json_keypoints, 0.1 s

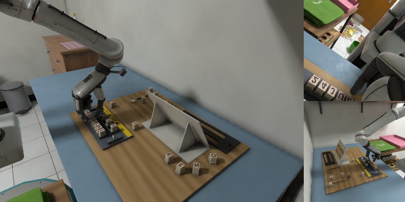R 464 -126 66, -1 0 -100, -100 1 1, 14, tips 22 42 176, 22 91 178, 9 62 105, -14 57 93, -31 55 85. Base. Camera 295 -806 511, 51 71 -49, 81 -58 0
{"arm": {"points": [464.6, -126.2, 186.2, 480.6, -126.4, 66.1, 447.0, -125.9, 66.3], "thumb": [21.6, 41.6, 176.4], "index": [22.0, 90.9, 178.4], "middle": [9.2, 62.1, 104.6], "ring": [-13.6, 57.2, 93.5], "little": [-30.6, 55.5, 84.9]}, "base": [0.0, 0.0, 0.000]}

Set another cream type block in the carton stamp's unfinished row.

{"arm": {"points": [465.2, -132.1, 192.5, 485.3, -131.8, 72.3, 443.4, -132.3, 72.6], "thumb": [21.6, 33.6, 176.4], "index": [21.0, 98.9, 178.4], "middle": [9.1, 62.2, 104.7], "ring": [-13.7, 57.2, 93.7], "little": [-30.4, 55.5, 85.0]}}
